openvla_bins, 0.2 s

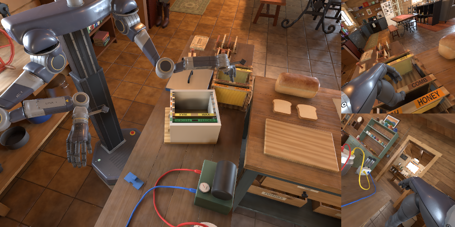R -338 175 874, 9 96 25, 11 24 -96, 96, tips 15 -12 123, 21 106 124, 4 106 125, -13 107 122, -28 104 102. L 381 -219 1337, 35 66 67, -26 75 -61, 28, tips 15 -25 124, 24 -68 125, 6 -68 125, -10 -40 66, -21 -39 59. Base. Camera 1065, -1 -65 -76

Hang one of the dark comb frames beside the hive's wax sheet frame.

128 128 128 128 128 128 255 128 128 128 128 128 128 128 128 128 128 128 128 128 128 128 128 129 129 128 128 128 74 128 128 128 128 128 128 128 128 128 128 128 128 128 128 128 128 128 128
